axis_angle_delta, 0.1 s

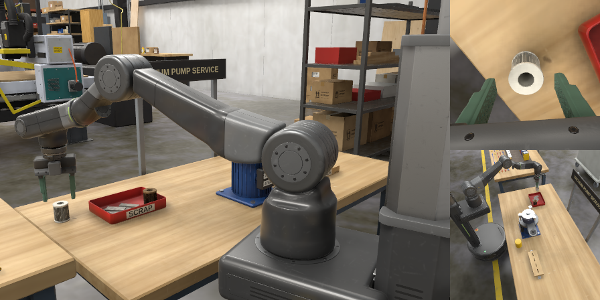R 813 -21 78, 0 0 -100, -66 -75 0, 66. Base. Camera -197 708 514, 50 -83 -25, -86 -51 0

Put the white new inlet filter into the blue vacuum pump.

position: -0.2 -0.1 -0.9; rotation: -0.02 0.10 0.99 0.3
base: 0.0 0.0 0.0
